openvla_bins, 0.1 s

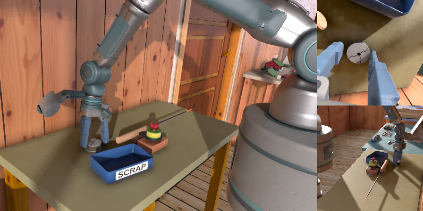R -252 130 905, -20 95 23, -74 1 -68, 66. Camera 466, 11 -94 -32

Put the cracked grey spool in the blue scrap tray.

129 129 128 128 128 128 188
